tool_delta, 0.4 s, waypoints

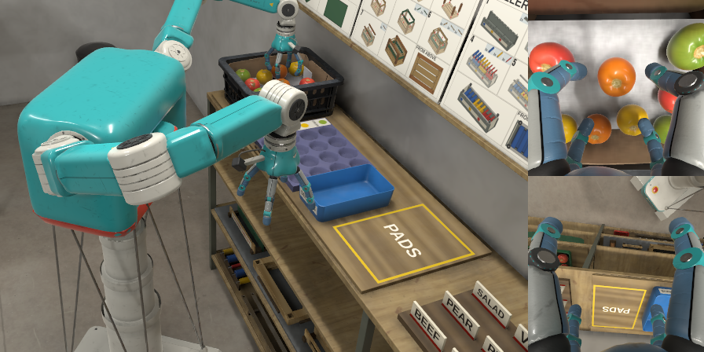R 54 727 971, 0 100 0, 25 0 97, 126, tips 0 -73 123, 72 0 123, 0 72 123, -72 0 123. L 99 853 1846, 0 100 0, -38 0 -93, 80, tips 0 47 123, 47 0 123, 0 -47 123, -47 0 123. Base. Camera 1011, 2 57 82, 100 -4 0

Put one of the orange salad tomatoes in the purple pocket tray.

Rm500500500 L499501509500500500491t500495500i495500500m500505500r505500500 B500500500
